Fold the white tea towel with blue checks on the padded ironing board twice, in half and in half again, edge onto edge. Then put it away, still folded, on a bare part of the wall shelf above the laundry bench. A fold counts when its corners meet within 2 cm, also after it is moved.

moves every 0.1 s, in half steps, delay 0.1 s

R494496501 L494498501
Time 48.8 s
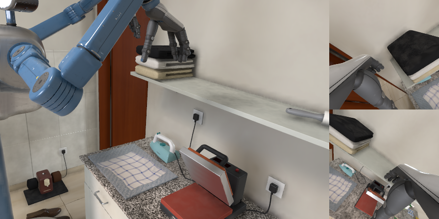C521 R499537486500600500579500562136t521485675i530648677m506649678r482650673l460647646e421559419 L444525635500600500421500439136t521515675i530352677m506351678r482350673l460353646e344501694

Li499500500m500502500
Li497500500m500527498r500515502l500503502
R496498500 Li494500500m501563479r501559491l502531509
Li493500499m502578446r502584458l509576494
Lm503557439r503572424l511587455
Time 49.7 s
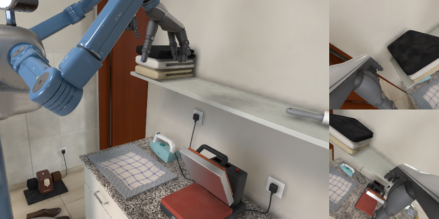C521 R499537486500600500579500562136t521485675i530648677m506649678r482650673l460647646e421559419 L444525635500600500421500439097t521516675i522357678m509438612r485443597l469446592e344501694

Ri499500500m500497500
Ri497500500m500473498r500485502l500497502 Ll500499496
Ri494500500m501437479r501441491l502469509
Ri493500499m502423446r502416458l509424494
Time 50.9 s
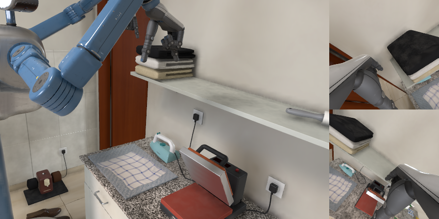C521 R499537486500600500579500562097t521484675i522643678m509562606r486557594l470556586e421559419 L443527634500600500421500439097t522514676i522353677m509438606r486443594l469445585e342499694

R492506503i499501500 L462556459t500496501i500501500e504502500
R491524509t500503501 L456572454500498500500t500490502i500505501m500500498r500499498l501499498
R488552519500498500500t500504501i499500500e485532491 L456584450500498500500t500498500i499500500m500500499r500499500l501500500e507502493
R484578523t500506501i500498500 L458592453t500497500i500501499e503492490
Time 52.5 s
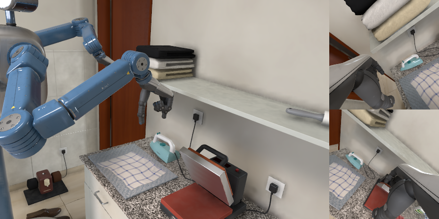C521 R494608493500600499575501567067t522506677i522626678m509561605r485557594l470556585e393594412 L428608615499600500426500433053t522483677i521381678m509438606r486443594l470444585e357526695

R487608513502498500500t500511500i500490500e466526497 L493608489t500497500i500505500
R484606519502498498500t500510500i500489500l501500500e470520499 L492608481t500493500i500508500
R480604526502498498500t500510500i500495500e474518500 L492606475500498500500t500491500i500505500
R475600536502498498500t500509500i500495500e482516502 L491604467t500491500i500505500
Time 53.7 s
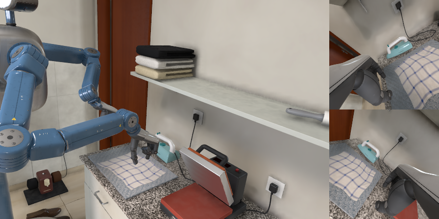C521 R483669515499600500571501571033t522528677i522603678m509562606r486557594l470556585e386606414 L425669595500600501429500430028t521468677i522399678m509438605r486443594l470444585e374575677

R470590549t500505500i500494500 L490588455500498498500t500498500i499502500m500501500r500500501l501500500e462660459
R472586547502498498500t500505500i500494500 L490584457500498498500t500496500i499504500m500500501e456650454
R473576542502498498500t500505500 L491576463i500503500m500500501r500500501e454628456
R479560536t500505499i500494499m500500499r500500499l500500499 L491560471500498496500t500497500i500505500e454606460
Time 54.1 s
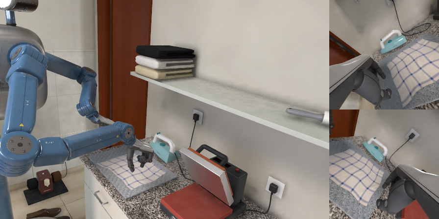C521 R477690527499600500570501572023t521535677i522596679m509562606r486557594l470556585e387616420 L424690585499600500430499429022t522463677i521402678m509439605r486443594l470444585e365613667

R484542525t500501500i500498500m500500499 L494544480500498496500t500495499i500505499m500500499r500500498l500500499e459582467
R489526517500498498500t500501500i499500500m501500500 L495528488t499500500i500499500m500499500r500500499l500500499e466560477
R493512507m500500501 L498512498t500501500i499500500l500501500
Rt500501500 L496502500t500496499i500505499m500500499r500500499l500500499
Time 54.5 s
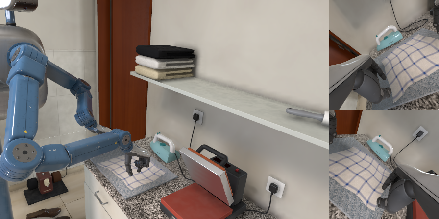C521 R474698531500600500569500572019t521538677i522594678m509562605r486557593l470556584e386621423 L423698581499600500431500428016t522460676i522406677m509438605r486443593l470444584e359625663

Ri500499500r500500501 Lt501489498i501511498m500501495r500500496l501500496
Lt500501500i500500501m500500501r500500501l500500501
Li499497501m500500502l500500502
Li499495501
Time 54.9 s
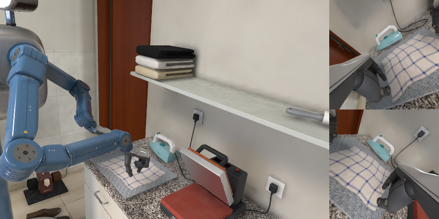C521 R474699531500600500569500573018t521538677i521594678m509562606r486557594l470556584e386621423 L423699581500600500431500428011t522456676i522409678m509439603r486443592l470445583e358626663

R496494500 L496496500
hold
L496496500
R496496500m499500500
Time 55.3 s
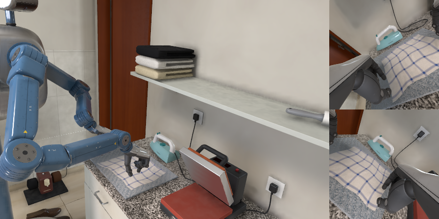C521 R474698531500600500569500573018t521538677i521594678m509562606r486557594l470556584e386621423 L423698581500600500431500428018t521462676i522406678m509439605r486443594l469445585e358626663

hold
Rt500501500i501499500 Li500499500
R496504498t500499500i501502500 L496504498t500501500i500498500e496510494
R492514495t500501500i501500500 L492514495i500499500e487522489
R489526491t500497500i500503500 L487526493t500504500i499496500e485526485
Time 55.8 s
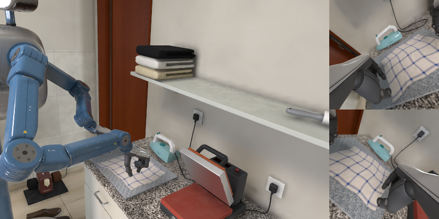C521 R474699531500600500569500573018t522538677i523594678m508562606r486557594l470556584e386621423 L423699581500600500431500428019t521462676i522405678m509438605r486443594l469445585e357626663

R487532489t500496500i500503500 L487532491e489522485
R489532491 L489534493e495516486
R494530495t500498500 L494528497i500499500e499508490
R496524500 L496524500e501502494
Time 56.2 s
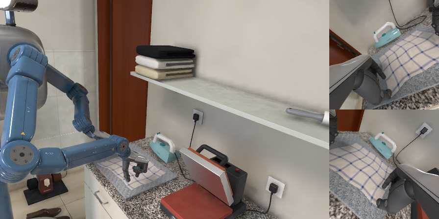C521 R472706529500600500569500573023t521535677i523597679m508562606r486557594l470556584e383623423 L421706579500600501431500428024t521465676i521402678m509438605r486443594l469445585e355631660

R498522502 L498524502e501500494
R496522502i499501500 L496524502e501502494
R496520500 L496520500e501502492
R496516498 L496516500e503502494
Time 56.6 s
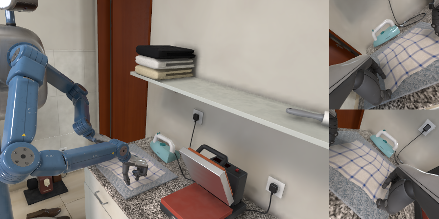C521 R472711529500600500569500573024t521535677i523598679m508562606r486557594l470556584e382625425 L421711579500600500431500428024t521465676i522402678m509438605r486443594l469445585e355632660

R498512498 L498512500e503500494
R496508500 L498508500e503500494
hold
hold
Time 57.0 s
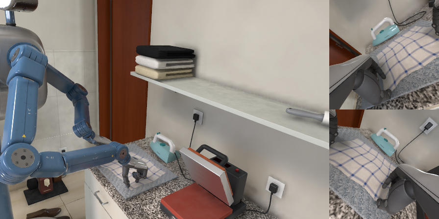C521 R472714529500600500569500573024t521535677i523598678m508562606r486557594l470556584e382626426 L421714579500600500431500428024t521465676i522402678m509438605r486443594l469445585e355632659

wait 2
R498500500 L496500500500498500500
R498502500
R498502500 L498502498
R498502500 L498502500
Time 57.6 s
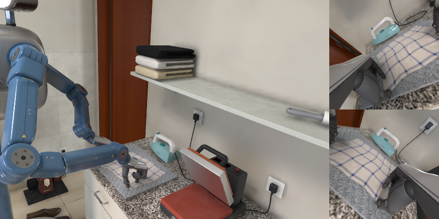C521 R472714529500600500569500573024t521535677i523598678m508562606r486557594l470556584e382627426 L421714579500600500431500427024t521465676i522402678m509438605r486443594l469445585e355632659

Ri498501500m501500500 L498504500
R496502500 L498504500
Ri498501500 L498504500
hold
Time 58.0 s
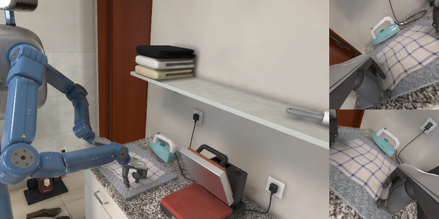C521 R472715529501600500569500573024t521535677i521597678m509562606r486557594l470556584e382627426 L421715579500600501431501427024t521465676i522403678m509438605r486443594l469445585e355632658

hold
Rt500502500i500499500 Lt500499500i499500500
R498502498500500502500t500504499i500496499m500500499r500500499 L496502500498502500500t500497500i500502500
Rt500509498i501491498m500500496r500500496l500500497 Lt501490498i501509498m500500496r500499497l501499497
R498502498t501514497i502485497m500499495l501500496 Lt502483496i503516496m500501495r500500496l501499496
Rt502517496i503483496m500500495r500500496l501501496 Lt501483496i502517496r500500496
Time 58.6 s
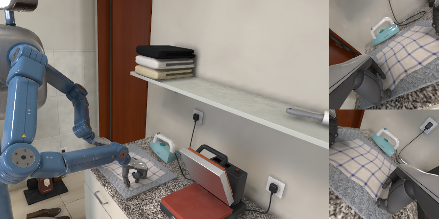C521 R472715529500600500569500573015t521540675i522593677m509562603r486557592l470556583e382626426 L421715579501600500431500428015t522460675i522407677m509438603r486442592l470444583e354632659

R496500498500502500500t501513497i502487497m500500495r500500496l501501496 L496500500m500500495r500500496l501499496
R496500500t501509498i501491498m500500495r500500496 Lt500494499i500506499m500500495r500500496
Rt500505499i500495499m500500496r500501496l501501497 L498500500t500496499i500505499r500500496l501499497
R498500502t500505499i500495499m500500496r500501496l500501497 L498502500t500495500i500505500m500500496r500499496l500499497
